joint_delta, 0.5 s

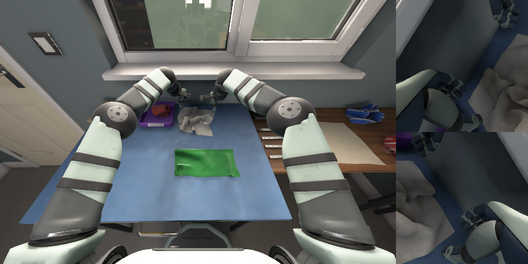R joints 112 4 58 48 53 -11 -42, 691 -79 888, 0 -1 -100, 100 9 0, 42, tips 12 12 105, 18 67 105, 4 67 105, -11 67 102. L joints 109 1 56 37 47 -21 -54, 713 80 893, 1 0 -100, -97 26 -1, 42, tips 13 -12 105, 18 -67 105, 3 -66 105, -11 -67 102. Torso joints 597. Base. Head 0 49. Camera 130 1 1328, 66 0 -75, 0 -100 0

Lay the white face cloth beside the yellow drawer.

R498498499495499498499499t500500500i500499500m500499500r500500500 L497494496490499494499499t500500500i500500500m500500500r500500500 B500500500
